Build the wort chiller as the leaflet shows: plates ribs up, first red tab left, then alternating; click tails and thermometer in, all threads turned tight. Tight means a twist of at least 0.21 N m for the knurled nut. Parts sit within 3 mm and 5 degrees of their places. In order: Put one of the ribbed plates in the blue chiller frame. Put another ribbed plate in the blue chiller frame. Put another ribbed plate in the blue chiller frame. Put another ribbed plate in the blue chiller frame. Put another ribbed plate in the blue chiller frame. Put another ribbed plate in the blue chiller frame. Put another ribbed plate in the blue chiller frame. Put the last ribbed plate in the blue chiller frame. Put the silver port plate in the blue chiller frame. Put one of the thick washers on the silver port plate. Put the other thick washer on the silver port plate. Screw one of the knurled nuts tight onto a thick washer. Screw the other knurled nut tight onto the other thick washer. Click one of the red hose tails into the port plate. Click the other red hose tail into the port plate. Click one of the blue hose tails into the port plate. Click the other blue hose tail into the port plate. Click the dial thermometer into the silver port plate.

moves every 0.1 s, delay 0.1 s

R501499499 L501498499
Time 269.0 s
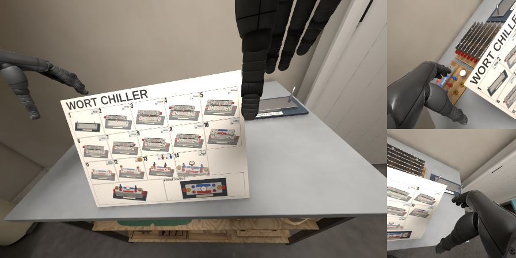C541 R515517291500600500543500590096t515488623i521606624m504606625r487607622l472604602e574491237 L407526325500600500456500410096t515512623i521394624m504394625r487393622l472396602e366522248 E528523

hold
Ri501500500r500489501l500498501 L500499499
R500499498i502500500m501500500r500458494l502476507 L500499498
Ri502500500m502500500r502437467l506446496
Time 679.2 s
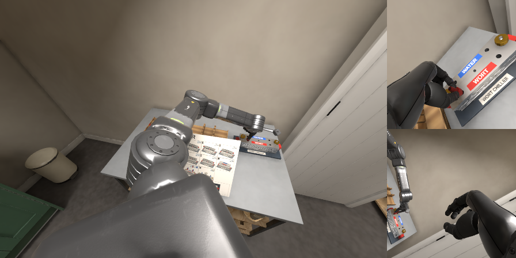C544 R614528272514574565460444572014t515532624i524561626m506561625r490540566l479539560e602540157 L583647386497600504455502411000t517463624i518442626m506455563r490457556l478458551e498572361 E567544

L499502499
hold
hold
L498501499
hold
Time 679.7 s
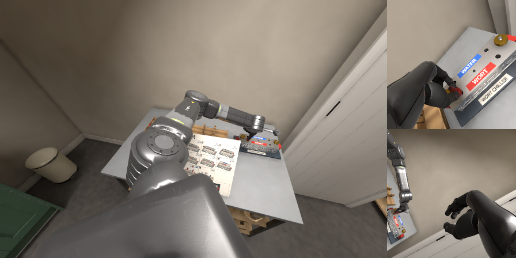C544 R614528272514574565460444572014t515532624i524561626m506561625r490540566l479539560e602540157 L584647386498600504455502411000t517463624i518442626m506455563r490457556l478458551e498573362 E567544

L499502499
hold
L499501499
hold
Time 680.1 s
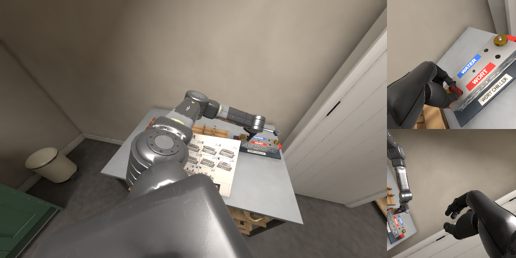C544 R614529272514574565460444572014t515532624i524561626m506562625r490540566l479539560e602540157 L584647385498600504455502411000t517463624i518442626m506455563r490457556l478458551e498573361 E567544

hold
L498502500
hold
L498501499
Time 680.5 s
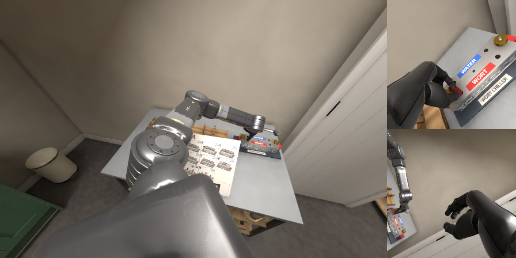C544 R614529272514574565460444572014t515532624i524561626m506562625r490540566l479539560e602540157 L584647386498600504455502411000t517463624i518442626m506455563r490457556l478458551e498573361 E567544

hold
hold
hold
Lt503484494
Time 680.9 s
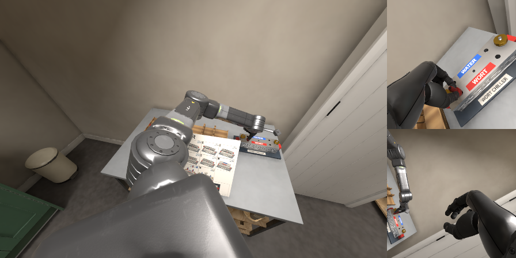C544 R614528272514574565460444572014t515532624i524561626m506562625r490540566l479539560e602540157 L584647385498600504455502411000t517463624i518442626m506455563r490457556l478458551e498573361 E567544

hold
L499499499500500500500
L499498500
L498498500499500498500
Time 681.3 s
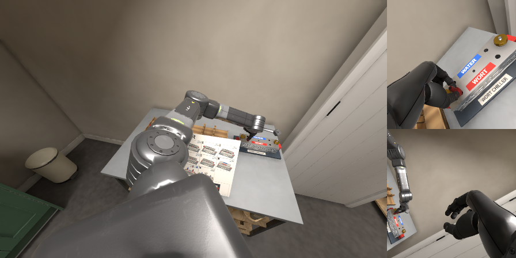C544 R614528272514574565460444572014t515532624i524561626m506562625r490540566l479539560e602540157 L584647385498600504455502411000t518463624i518442626m506455563r490457556l478458551e498573361 E567544

L497498500498500495500
L497498499498499493500
L498498499
L498498499499500498500
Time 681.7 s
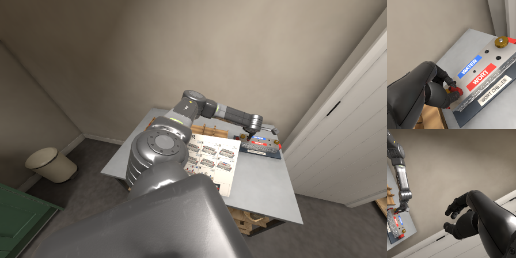C544 R613528272514574565460444572014t515532624i524561626m506562625r490540566l479539560e602540157 L583647385503600502455503411000t518464624i518442626m506455563r490457556l478458551e495572362 E567544

hold
hold
L500499499
hold
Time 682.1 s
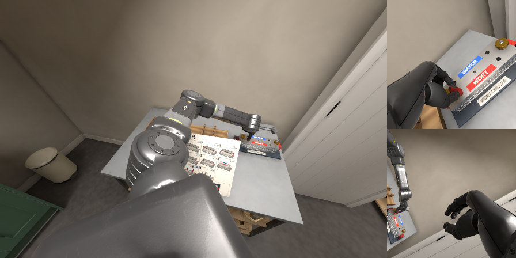C544 R614528272514574565460444572014t515532624i524561626m506561625r490540566l479539560e602540157 L583647385505600501455503411000t518464624i518442626m506455563r490457556l478458551e494572362 E567544

L500500499
L500501499
L499502499
L499501499
L499501499
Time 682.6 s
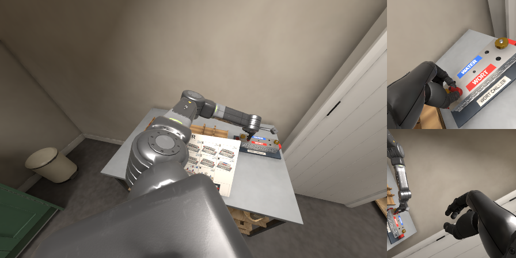C544 R614528272514574565460444572014t515532624i524561626m506562625r490540566l479539560e602540157 L583648385505600501455503411000t518464624i518442626m506455563r490457556l478458551e495573362 E567544

L499501499
L499501499
L500501498
L500501498
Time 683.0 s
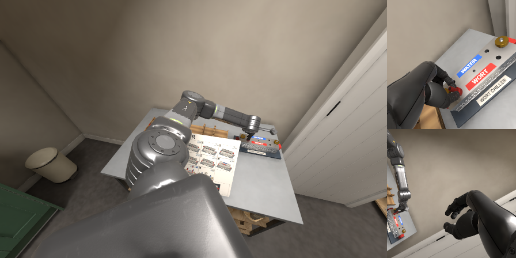C544 R614528272514574565460444572014t515532624i524561626m506561625r490540566l479539560e602540157 L583649386505600501455503411000t518464624i518442626m506455563r490457556l478458551e495573362 E567544

L500501498
L500501499
L500502500
L499502500
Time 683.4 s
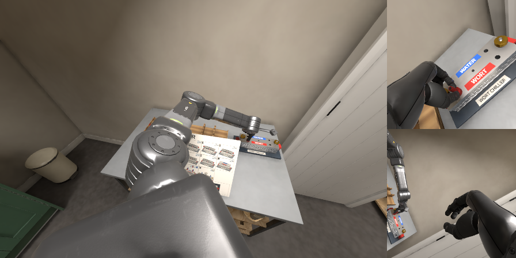C544 R614528272514574565460444572014t515532624i524561626m506561625r490540566l479539560e602540157 L583649385505600501455503411000t518463624i518442626m506455563r490457556l478458551e495574362 E567544

hold
L498501499
hold
hold
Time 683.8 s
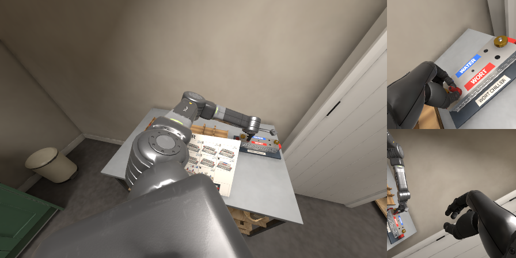C544 R614529272514574565460444572014t515532624i524561626m506562625r490540566l479539560e602540157 L583649386505600501455503411000t518464624i518442625m506455563r490457556l478458551e495574362 E567544

L498502499
hold
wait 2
L498504499
L498506499
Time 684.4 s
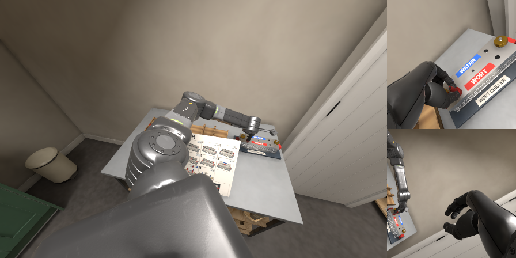C544 R614528272514574565460444572014t515532624i524561626m506561625r490540566l479539560e602540157 L583650386505600501455503411000t518463624i518442625m506455563r490457556l478458551e495574362 E567544

L498508499
L498510499
L498513499
L498515499
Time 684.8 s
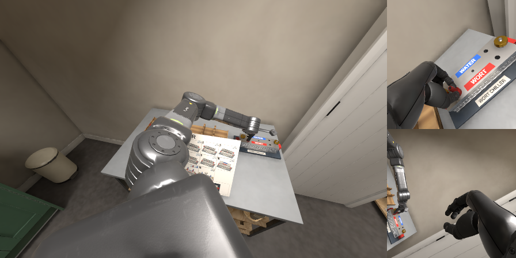C544 R614528272514574566459444572014t515532624i524561626m506561625r490540566l479539560e602540157 L584650386506600501455504411000t518464624i518443625m506455563r490457556l478458551e496574362 E567544

L497517499t499483494
L497518499
L497520499
L501501502500500500500
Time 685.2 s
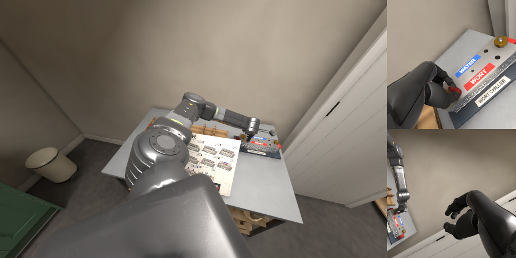C544 R614528272514574566459444572014t515532624i524561626m506561625r490540566l479539560e603540158 L584650387507600502455504411000t517464624i518443625m506455563r490457556l478458551e496575362 E567544

hold
hold
hold
hold
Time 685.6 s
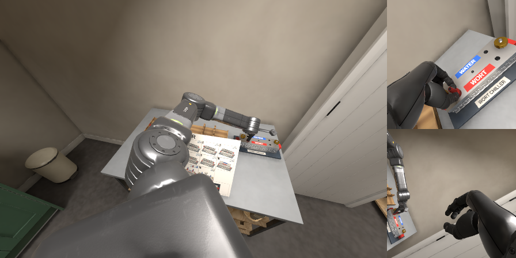C544 R614528272514574565460444572014t515532624i524561626m506562625r490540566l479539560e602540157 L584650386507600501455504411001t516465624i518444625m506455563r490457556l478458551e495575362 E567544

hold
L500499501
L500496501
L500495501
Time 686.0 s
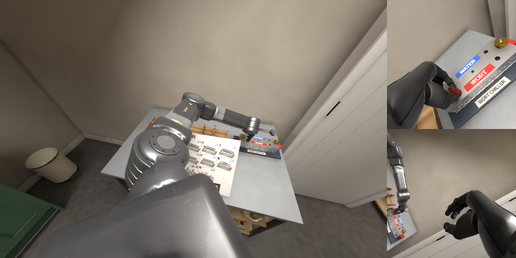C544 R614528272514574565460444572014t515532624i524561626m506561625r490540566l479539560e602540157 L584650386506600501455504411000t516465624i518444625m506455563r490457556l478458551e495575362 E567544

L500495501500500500500
hold
hold
L499498499500500500500
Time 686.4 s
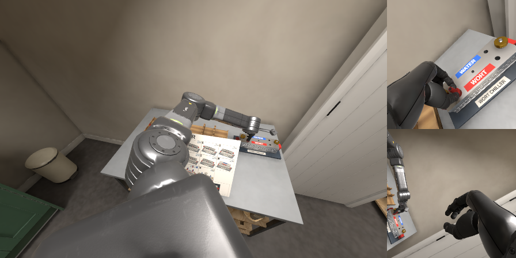C544 R614528272514574565460444572014t515532624i524561626m506561625r490540566l479539560e602540157 L584650386506600501455503411001t516465624i518444625m506455563r490457556l478458551e495574361 E567544

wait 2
Lt502482493i501515494
Lt501484495i500513495
Lt500493498i500506498
Lt500501500i501500500
Lt500501500i501499500
Lt500501500i501498500
Lt500502500i500498500
Lt500504500i500496500m500500501
Lt499505500i498496500m500501505r500501502l500501501
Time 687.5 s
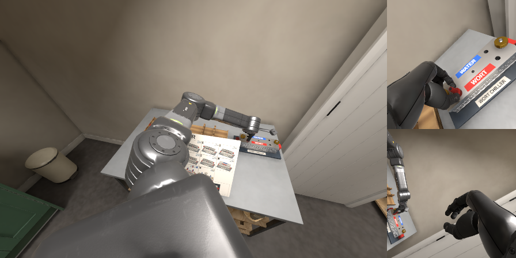C544 R614528272514574565460444572014t515532624i524561626m506561625r490540566l479539560e602540157 L584649386506600501455503411005t517468625i518440625m506455563r490457556l478458551e495574361 E567544

Lt499503500i498496500m500502507r500502506l501502505
Li498498500m500501507r500502504l500501504
Lm500500505r500502506l500501503
L500489499m500500504r500501505l501502503
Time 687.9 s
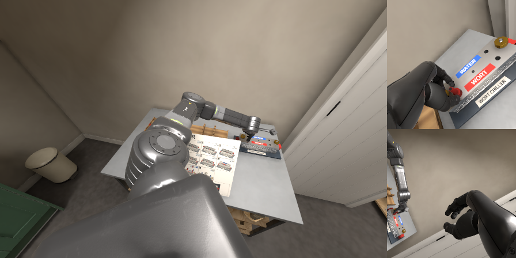C544 R614528272514574565460444572014t515532624i524561626m506561625r490540566l479539560e602540157 L584649386506600501455503411010t516471625i516436626m506457570r490459560l478460555e495574361 E567544

L499476500501500499500
L486468504501497499500m500500502l501501502
L468469507500494500500r500500501l500500501
L449480512499491501500r500500501
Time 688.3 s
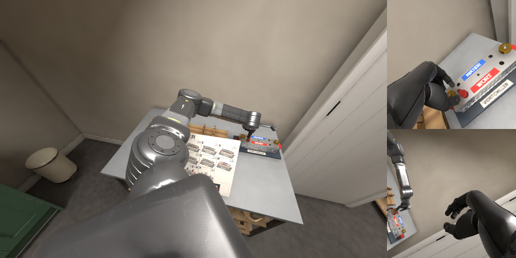C544 R613529272514574565460444572014t515532624i524561626m506561625r490540566l479539560e601540157 L580641387506600502458504409010t516472625i516436625m506457574r490460565l479462558e491572363 E567544

L436493515499489501500l500499501
L429503517499488501500
L429504517500487501500l500499501
L430504516500487501500
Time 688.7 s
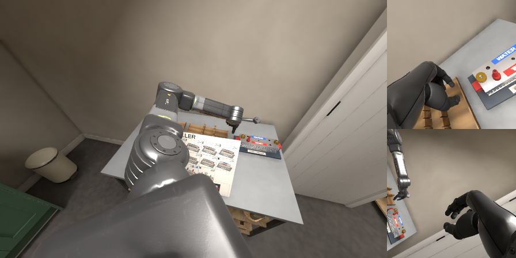C544 R614528272514574565459444572014t515532624i524561626m506561625r490540566l479539560e602540156 L555639393505600502472503404010t516472625i516436625m506457574r490460566l479461559e473565364 E567544

L430504516499488501500
L428503517499487501500
L429503517499487500500
L428504517499487501500
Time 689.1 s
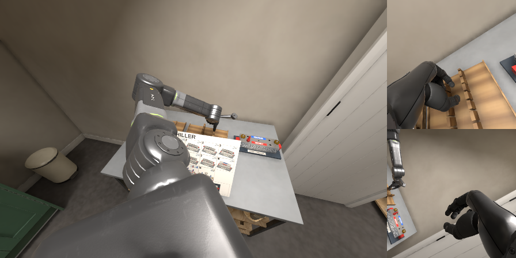C544 R614528272514574565460444572014t515532624i524561626m506562625r490540566l479539560e602540157 L527640400504600502490502401010t516472625i516436625m506457574r490460566l479461559e455556361 E567544

L429504517499488501500e470478487
L429503517500487501500e471480485
L430503517500487500500
L429504517500487501500
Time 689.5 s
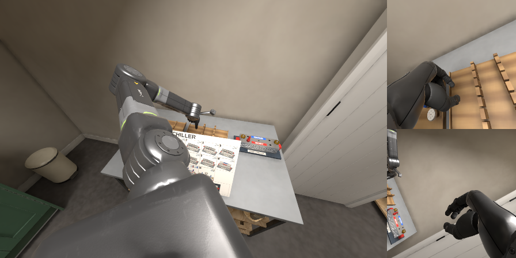C544 R614528272514574565459444572014t515532624i524561626m506561625r490540566l479539560e602540157 L498642407504600502508502400010t516472625i516436625m506457574r490460566l479461559e443547356 E567544

L429503517499487501500
L430503516499487501500
L429503517500487501500
L430504517500488501500
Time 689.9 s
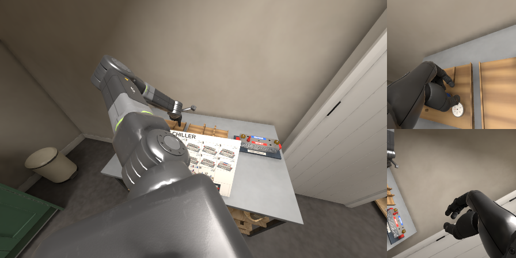C544 R614528272514574565459444572014t515532624i524561626m506562625r490540566l479539560e602540157 L469644414503600501525500403010t516472625i516436625m506457574r490460566l479461559e436540351 E567544

L429504517500487501500
L430504517500487501500
L430503517500487501500
L432504517499488501500
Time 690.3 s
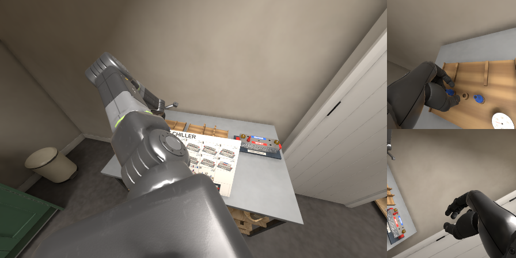C544 R614528272514574565459444572014t515532624i524561626m506562625r490540566l479539560e603540157 L440647421502600501542500409010t516472625i516436625m506457574r490460566l479461559e435538350 E567544

L437507515499488501500e512515510
L454512511500491501500e512522511
L476518507
L493516502
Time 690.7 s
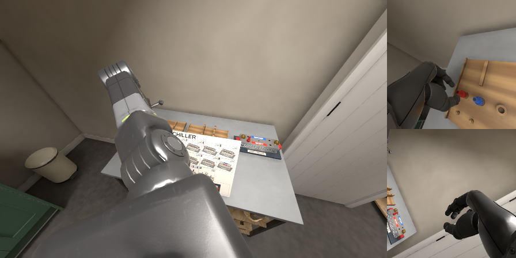C544 R614528272514574565459444572014t515532624i524561626m506562625r490540566l479539560e603540156 L418651427501600500554500416010t516471625i516436625m506457574r490460566l479461559e439543353 E567544

hold
hold
hold
hold
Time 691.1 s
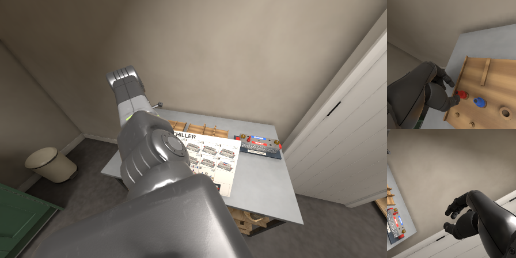C544 R614528272514574565459444572014t515532624i524561626m506561625r490540566l479539560e602540156 L417654427501600500555500416010t516472625i516436625m506457574r490460566l479461559e442547355 E567544

L501499499
hold
L501506499
L502515498500499501500
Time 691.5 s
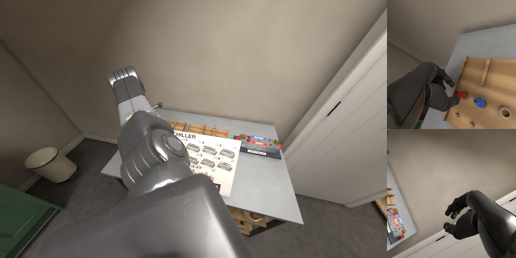C544 R614528272514574565459444572014t515532624i524561626m506562625r490540566l479539560e603540156 L417654427501600500555500416010t516472625i516436625m506457574r490460566l479461559e442547355 E567544

L503518498
L502515499
L500508499
hold
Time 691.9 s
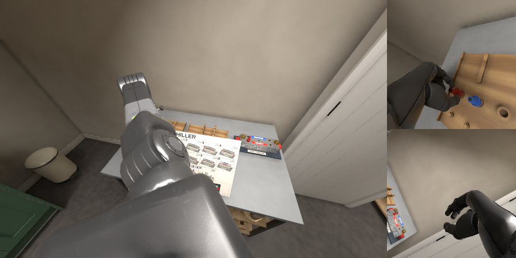C544 R614528272514574565459444572014t515532624i524561626m506561625r490540566l479539560e602540156 L417661427500600500555500417010t516472625i516436625m506457574r490460566l479461559e446553358 E567544

hold
hold
hold
hold
L502499498
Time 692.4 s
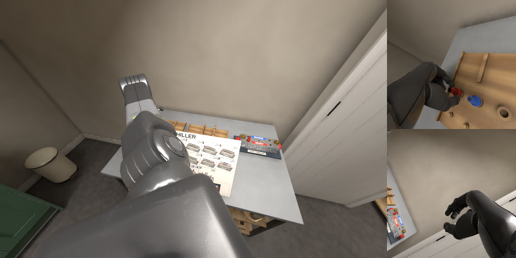C544 R614528272514574565459444572014t515532624i524561626m506561625r490540566l479539560e603540156 L417662427500600500555500417010t516472625i516436625m506457574r490460566l479461559e447554358 E567544

L503499498
hold
hold
hold
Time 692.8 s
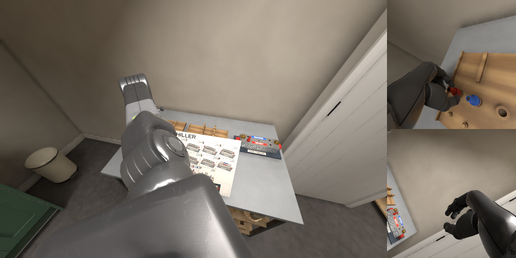C544 R614528272514574565459444572014t515532624i524561626m506561625r490540566l479539560e602540156 L418662427500600500555500417010t516472625i516436625m506457574r490460566l479461559e447554358 E567544

L500497499
L499497499
L499497499
L500498498
hold
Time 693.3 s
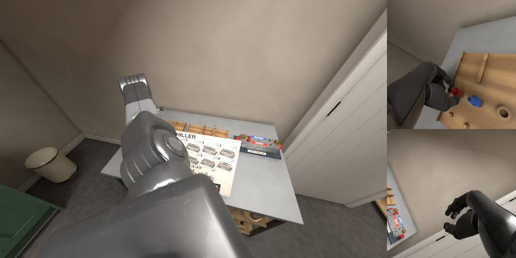C544 R614528272514574565459444572014t515532624i524561626m506561625r490540566l479539560e603540156 L417661427500600500555500417010t516472625i516436625m506457574r490460566l479461559e447554358 E567544

hold
hold
Lt499494500i500505500
hold
Lt499494500i500505500
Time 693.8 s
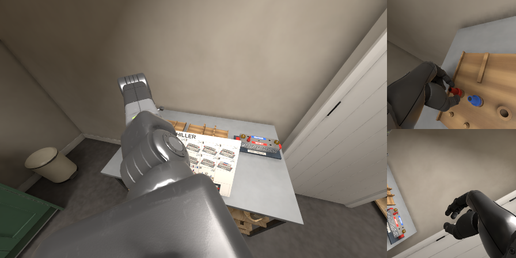C544 R614528272514574565459444572014t515532624i524561626m506561625r490540566l479539560e603540156 L417661427500600500555500417009t515470625i516436626m506457574r490460566l479461559e447553358 E567544

Lt500494500i500505500
Lt500494500i500505500
Lt501495498i501504498
Lt501489496i502510496m500500498r500500498l500500498
